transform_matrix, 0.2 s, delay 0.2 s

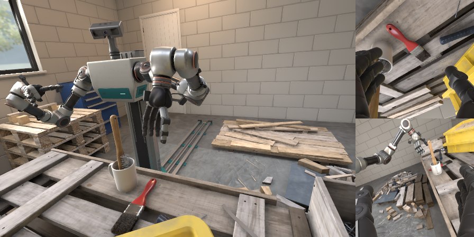R 475 -102 314, 6 100 -7, 96 -8 -28, 126, tips 0 -75 145, 23 74 147, 0 74 147, -23 74 147. L 583 571 208, 34 -5 -94, 63 76 19, 96, tips 0 57 145, 23 -56 146, 0 -56 146, -23 -56 146. Camera 1016 843 434, -86 -39 -33, -38 92 -8
right matrix: 0.288 0.956 0.062 0.475 0.050 -0.079 0.996 -0.102 0.956 -0.284 -0.070 0.314; gripper: 0.126; thumb: 0.000 -0.075 0.145; index: 0.023 0.074 0.147; middle: 0.000 0.074 0.147; ring: -0.023 0.074 0.147
left matrix: -0.699 0.627 0.345 0.583 0.653 0.755 -0.050 0.571 -0.292 0.190 -0.937 0.208; gripper: 0.096; thumb: 0.000 0.057 0.145; index: 0.023 -0.056 0.146; middle: 0.000 -0.056 0.146; ring: -0.023 -0.056 0.146

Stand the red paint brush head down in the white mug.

right matrix: 0.288 0.956 0.062 0.475 0.049 -0.079 0.996 -0.102 0.956 -0.284 -0.070 0.314
left matrix: -0.940 0.294 0.171 0.605 0.295 0.955 -0.019 0.571 -0.169 0.033 -0.985 0.148; thumb: 0.000 0.058 0.145
